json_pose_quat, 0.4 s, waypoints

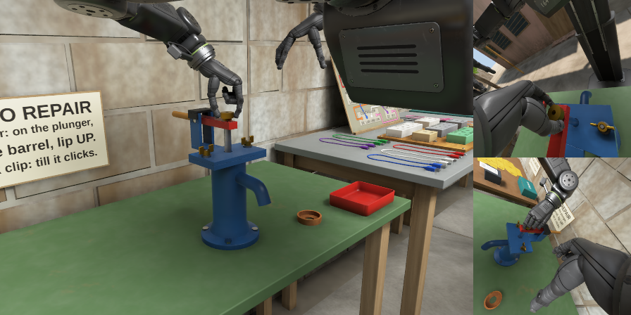R 457 -141 392, 0 1 -100, 66 75 0, 81, tips 13 -10 103, 18 89 104, 3 90 105, -11 90 102, -24 88 86. L 478 53 295, 0 0 -100, 65 76 0, 16, tips 13 -20 105, 13 -60 105, 6 -37 62, -8 -33 55, -18 -33 49. Base. Camera -193 462 414, 81 -52 -27, -55 -84 -2
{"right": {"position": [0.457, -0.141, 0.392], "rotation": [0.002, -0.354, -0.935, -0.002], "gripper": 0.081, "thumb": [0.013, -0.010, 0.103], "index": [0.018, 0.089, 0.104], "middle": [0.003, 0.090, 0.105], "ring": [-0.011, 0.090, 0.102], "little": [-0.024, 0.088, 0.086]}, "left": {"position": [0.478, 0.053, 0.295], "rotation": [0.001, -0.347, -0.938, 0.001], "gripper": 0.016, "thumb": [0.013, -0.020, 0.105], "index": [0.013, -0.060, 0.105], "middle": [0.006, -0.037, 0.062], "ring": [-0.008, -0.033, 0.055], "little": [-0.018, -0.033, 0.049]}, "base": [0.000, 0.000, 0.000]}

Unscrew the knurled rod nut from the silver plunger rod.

{"right": {"rotation": [-0.003, -0.354, -0.935, -0.002]}, "left": {"position": [0.479, 0.053, 0.295], "rotation": [0.000, -0.116, -0.993, -0.002], "gripper": 0.001, "thumb": [0.014, -0.035, 0.100], "index": [0.014, -0.045, 0.101], "middle": [0.006, -0.037, 0.057], "ring": [-0.008, -0.033, 0.051], "little": [-0.017, -0.033, 0.047]}, "base": [0.000, 0.000, -0.001]}
